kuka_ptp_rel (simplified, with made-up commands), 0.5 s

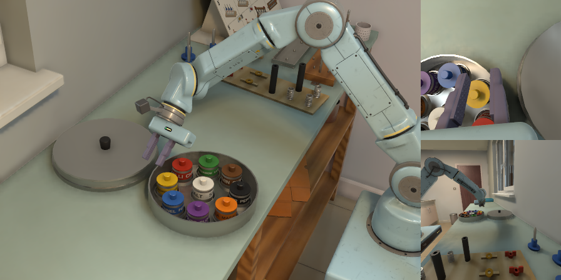R joints 5 39 21 93 37 52 59, 624 224 108, 11 74 -66, 99 -15 0, 28. Torso joints 431. Camera 77 1107 920, 33 -73 -59, -89 -44 5

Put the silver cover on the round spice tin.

PTP_REL {A1 -5.23, A2 9.71, A3 -11.45, A4 -24.29, A5 -10.76, A6 8.87, A7 14.53}
GRIP(39.7)
